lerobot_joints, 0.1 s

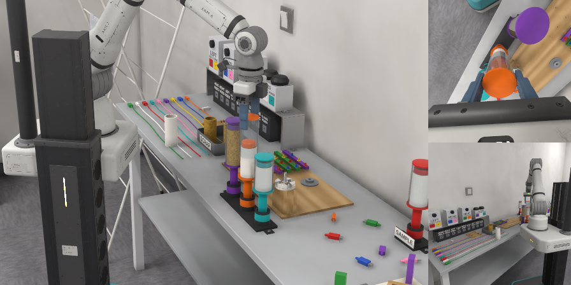R joints 111 26 95 0 60 0, -132 -511 270, 0 0 -100, 94 -35 0, 52. Torso joints 518. Base. Camera -1940 -694 919, 92 14 -36, 15 -99 0
{"j1.pos": 110.7, "j2.pos": 26.1, "j3.pos": 94.6, "j4.pos": 0.2, "j5.pos": 59.6, "j6.pos": -0.2, "grip.pos": 48, "t1.pos": 517.5, "forward.pos": 0.0, "left.pos": 0.0, "turn_left.pos": 0.0}

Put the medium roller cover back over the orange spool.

{"j1.pos": 110.7, "j2.pos": 27.8, "j3.pos": 96.6, "j4.pos": 0.2, "j5.pos": 55.9, "j6.pos": -0.3, "grip.pos": 45, "t1.pos": 517.6, "forward.pos": 0.1, "left.pos": 0.0, "turn_left.pos": 0.0}
